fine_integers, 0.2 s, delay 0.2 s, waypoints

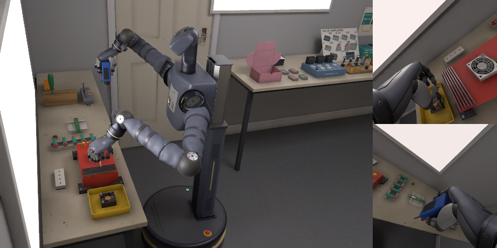R 421 -225 323, 4 -3 -100, 99 -10 5, 35, tips 17 17 124, 21 67 126, 4 67 126, -12 54 120, -28 60 109. L 507 294 147, 0 0 -100, -100 -6 0, 0, tips 18 -35 106, 19 -54 108, 7 -43 68, -10 -41 60, -22 -40 55. Camera 574 1500 1041, -29 -81 -51, -95 30 7
42097,-22458,32276,22943,20722,191,3546,1744,1657,12404,2117,6698,12615,439,6708,12552,-1205,5367,11958,-2756,6026,10905,50733,29424,14711,22902,-21485,-23,0,1752,-3451,10633,1880,-5369,10824,657,-4345,6844,-956,-4143,6033,-2151,-4023,5491

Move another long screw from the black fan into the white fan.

42049,-22481,32345,22899,20785,194,1990,2015,5759,10999,2000,4193,11706,499,5023,11763,-1206,5162,11828,-2753,6022,10907,53456,21601,14219,23009,-21378,-40,32,1755,-3737,10486,1905,-5037,10649,644,-4335,6950,-962,-4157,6013,-2128,-4023,5488
